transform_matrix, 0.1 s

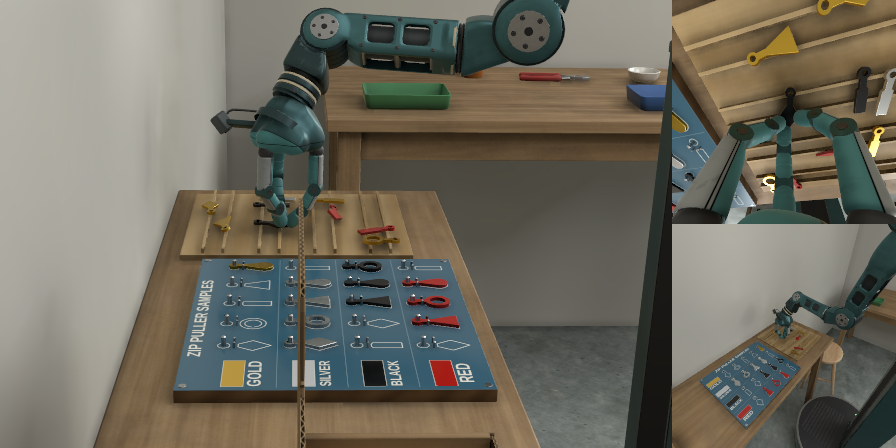R 472 0 833, 3 3 -100, -69 -73 -4, 8, tips 0 -7 153, 19 11 153, -7 4 154. Base. Camera 461 1393 1302, -4 -94 -33, -100 4 2
matrix: 0.726 -0.687 0.026 0.472 -0.688 -0.725 0.033 0.000 -0.004 -0.042 -0.999 0.833; gripper: 0.008; thumb: 0.000 -0.007 0.153; index: 0.019 0.011 0.153; middle: -0.007 0.004 0.154
base: 0.000 0.000 0.000

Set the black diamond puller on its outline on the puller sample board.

matrix: 0.726 -0.687 0.026 0.472 -0.688 -0.725 0.034 0.000 -0.005 -0.042 -0.999 0.833; gripper: 0.000; thumb: 0.000 0.002 0.148; index: 0.009 0.005 0.148; middle: 0.005 -0.004 0.146
